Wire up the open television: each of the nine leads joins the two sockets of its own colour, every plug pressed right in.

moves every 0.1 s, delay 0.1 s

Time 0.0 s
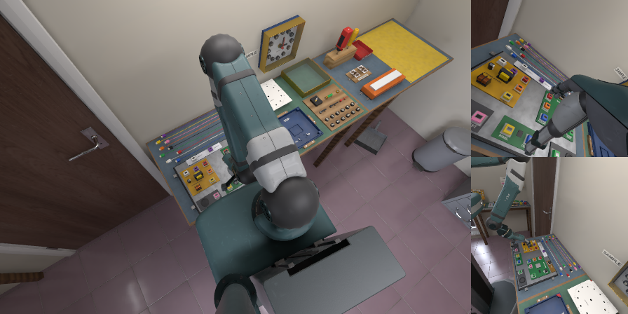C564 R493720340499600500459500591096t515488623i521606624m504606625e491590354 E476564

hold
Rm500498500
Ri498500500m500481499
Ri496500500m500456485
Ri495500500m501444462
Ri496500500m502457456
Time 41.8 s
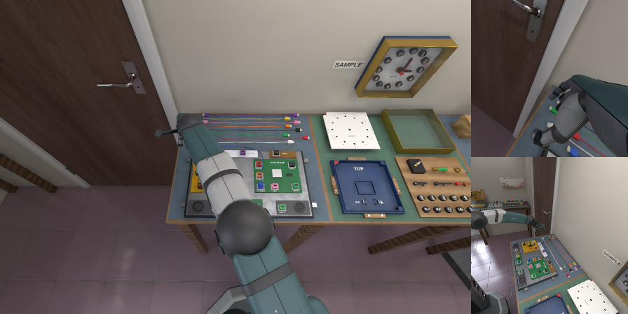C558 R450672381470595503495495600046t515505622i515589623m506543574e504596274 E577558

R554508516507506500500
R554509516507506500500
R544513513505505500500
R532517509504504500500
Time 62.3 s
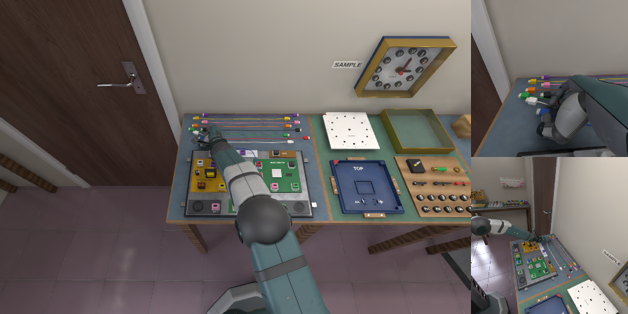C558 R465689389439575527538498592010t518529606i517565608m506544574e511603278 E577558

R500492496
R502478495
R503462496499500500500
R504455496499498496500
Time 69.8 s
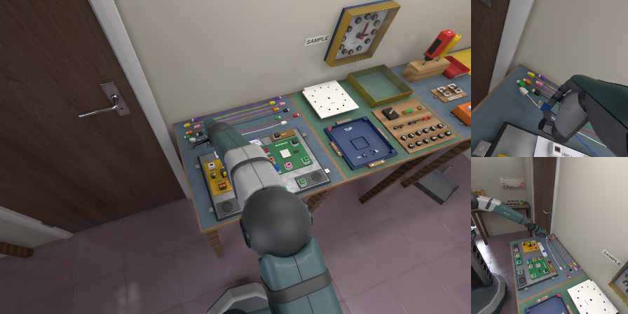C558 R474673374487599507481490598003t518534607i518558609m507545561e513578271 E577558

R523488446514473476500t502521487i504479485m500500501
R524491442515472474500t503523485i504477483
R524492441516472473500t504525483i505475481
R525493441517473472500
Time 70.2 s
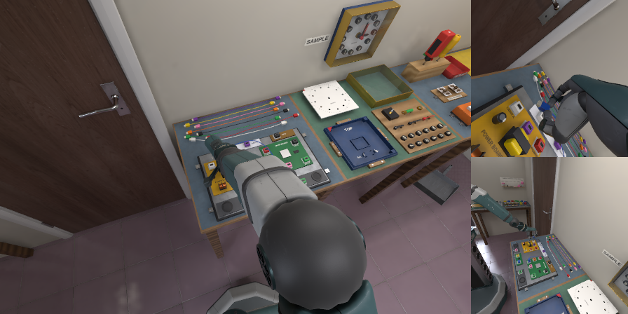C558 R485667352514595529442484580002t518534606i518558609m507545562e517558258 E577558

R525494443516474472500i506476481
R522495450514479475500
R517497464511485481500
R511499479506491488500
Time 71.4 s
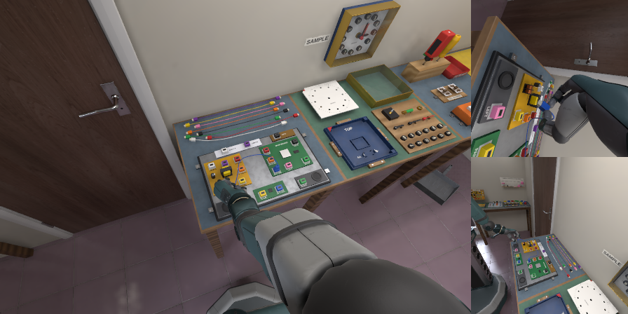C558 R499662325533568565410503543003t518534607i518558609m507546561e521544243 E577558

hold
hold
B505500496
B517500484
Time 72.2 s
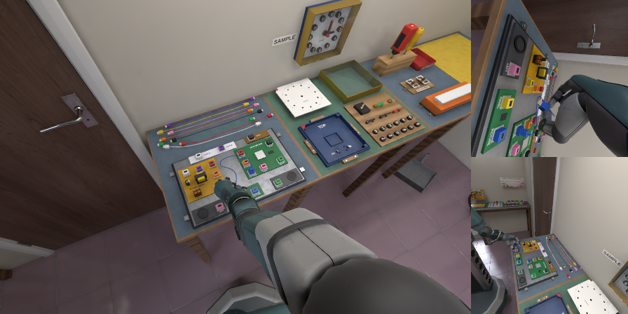C558 R499663325534568565410503543002t518534607i518558609m507545562e518544242 E577558

B511500490
R497500499 B507500506
B513500518
B523500526
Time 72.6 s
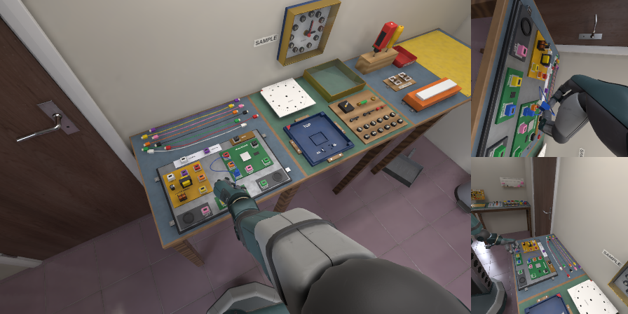C558 R499663325534568565410503543002t518534607i518558609m507545562e522544243 E577558

B532501534
R499500500 B540501543
B547502551
B553503557
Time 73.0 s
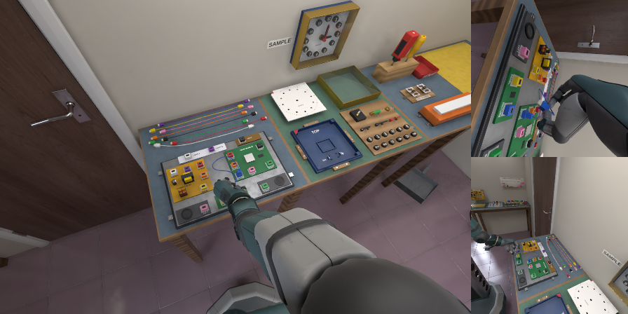C558 R499663325533568565410503543002t518534607i518558609m507545562e520544243 E577558

B559503562
B563504565
R500500500 B567504571
B570505573
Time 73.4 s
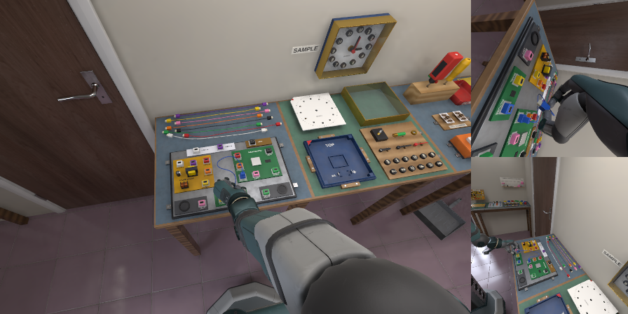C558 R498663325533568565410503543002t518534607i518558609m507545562e521544244 E577558

B572505575
B572505576
B571505574
B570505573
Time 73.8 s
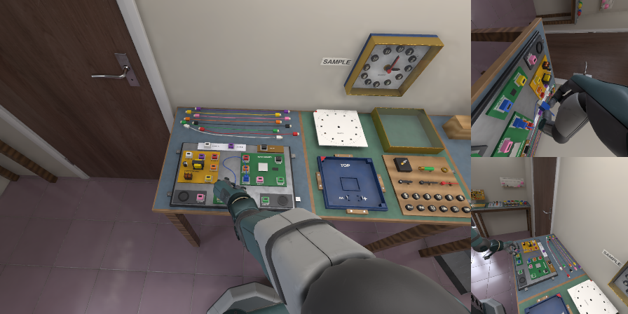C558 R498663325533568565410503543002t518534607i518558609m507545562e519544243 E577558

B567505569
B563504565
B559504560
B553503555
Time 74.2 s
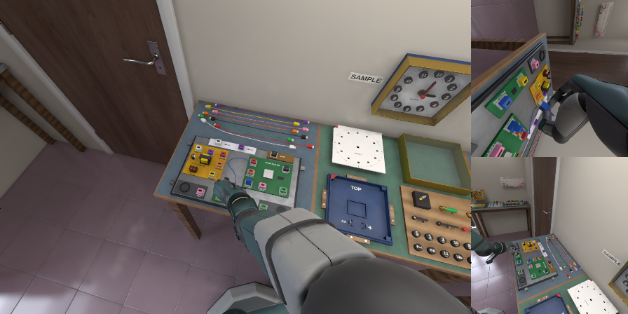C558 R498663325533568565410503543002t518534607i518558609m507545562e519544243 E577558

B547503548
B539502540
B531502532
R500499500 B523501522
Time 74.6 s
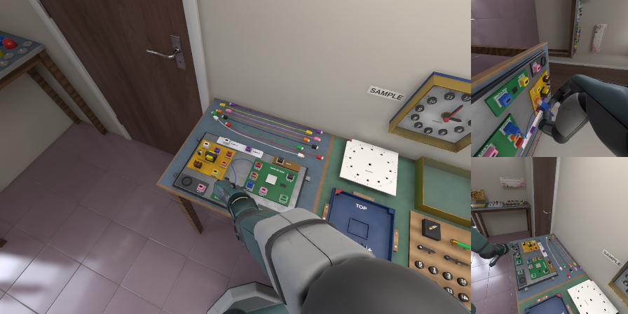C558 R498663325533568565410503543002t518534607i518558609m507545562e520544243 E577558

B514501514
R501500500 B506501506
hold
hold
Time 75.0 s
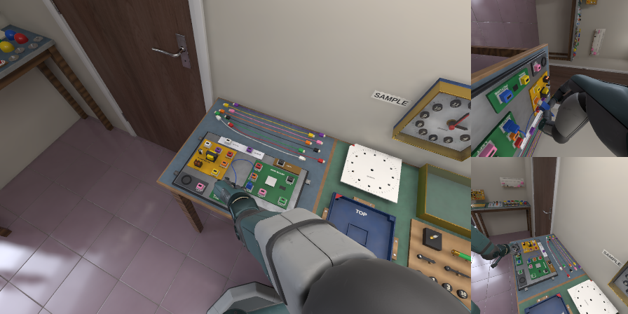C558 R498663325533568565410503543002t518534607i518558609m507545562e521544243 E577558

hold
hold
B500500500
R502503500502500500500t501510495i502489493m500500501
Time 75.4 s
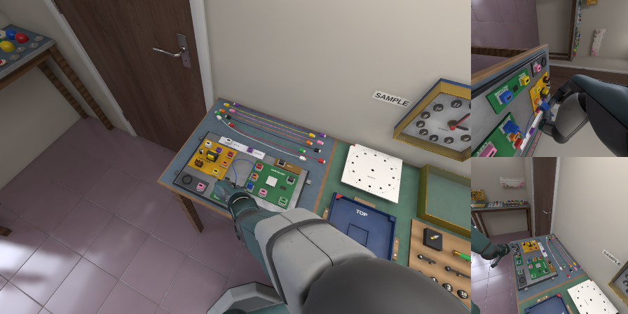C558 R499663325533568565410503543002t518534607i518558609m507545562e521544243 E577558

R509512502506501501500t502508496i502491494
R512522503507502502500t501507497i501492495
R509528502504502501500t501506498i501493496
R504527500t500505498i501494496
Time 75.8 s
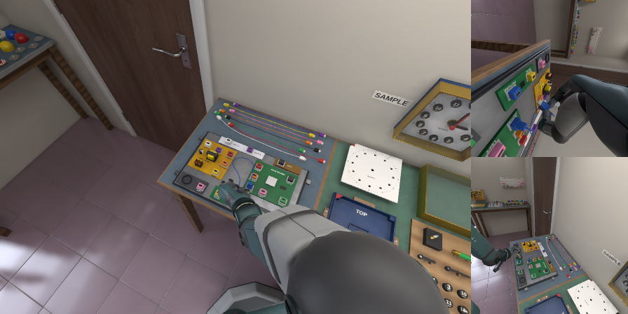C558 R502669326534564569411499545003t519534607i518558609m507545563e521548249 E577558

R501520499501500500500
R500514499i501495497
R499510499t501504498
R499506498m500500501
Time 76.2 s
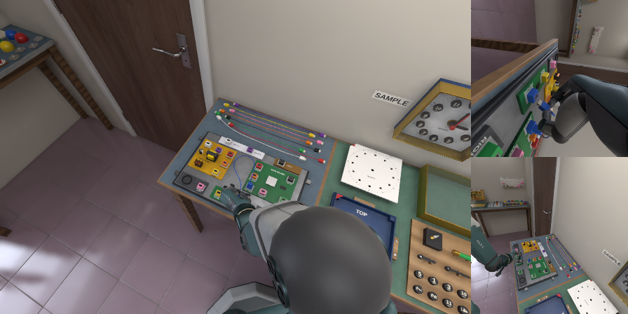C558 R502677326534563570411498545003t519534607i518558608m507545563e519555256 E577558

R499503497t500504499
R498500496500499500500i501496498m500499502
R498499496
R498498497
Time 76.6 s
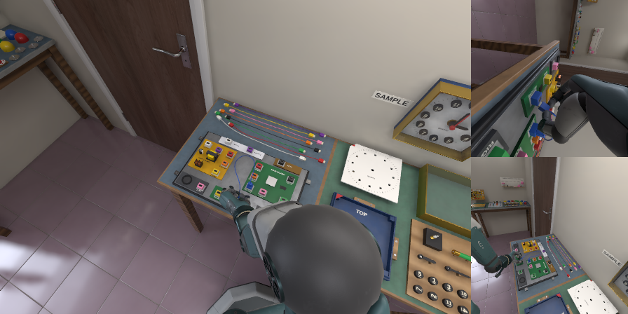C558 R502678325533563570410498544003t519533607i518558609m507544564e518557257 E577558

R499499497m500500501
R499499497
R499498497
R499495498
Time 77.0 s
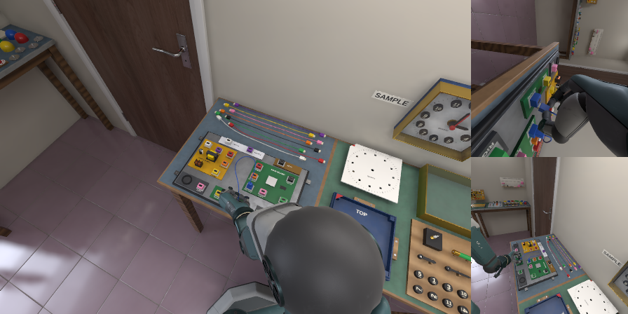C558 R501678324533563570410498544003t518533607i519558609m507544565e518556257 E577558

R500493499
R499492500497500499500
R498493499492500498500
R496496497487500498500
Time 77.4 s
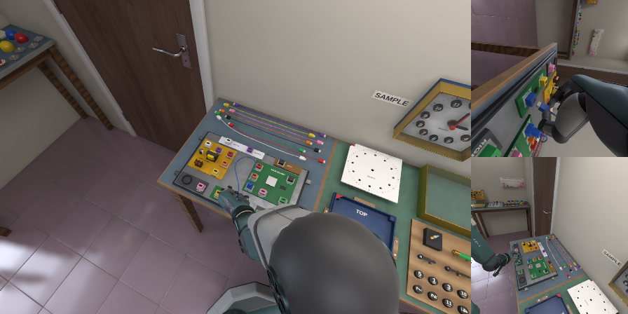C558 R501675323533565568410500544003t518533607i519558609m507544565e518554254 E577558

R495497496484501497500
R496498497486501497500t501505498
R498499498
R499499499498500500500
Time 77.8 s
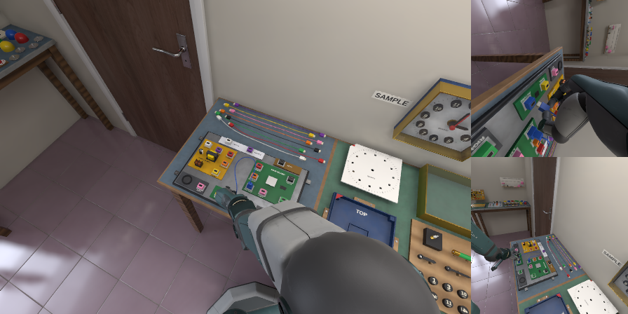C558 R499674322537576554411512543003t519533607i519558609m507544565e519549249 E577558

hold
Rt500504498
R500502500
R502505502499501500500
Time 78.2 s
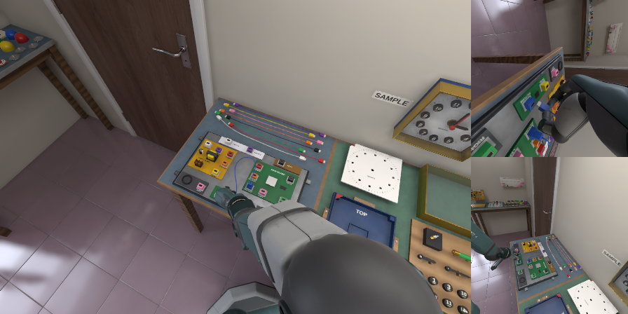C558 R499674321537576554411512543003t519533607i519558609m507544565e519548248 E577558

R504507503499502501500
R503506502
R501504502
R501503503500500500500
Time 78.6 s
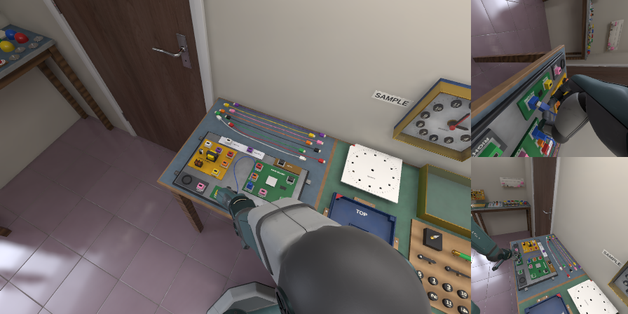C558 R500677322537577552411512545003t519533607i519558609m507544565e519550250 E577558

R500502504502500500500
R497501502506499501500
R496501499510498502500
R500501495513498502500
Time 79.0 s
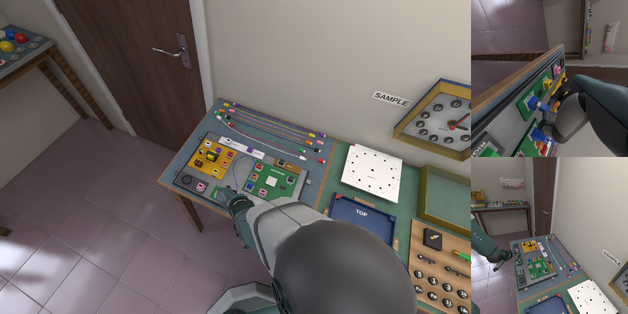C558 R499678323536574557411509544003t518533607i519558609m507544565e519551252 E577558

R502501494513498502500t502505498
R499500495510498502500t502506498i501495498
R498501495507499501500t502507497i501494497m500500499
R500501495506499501500m500501498
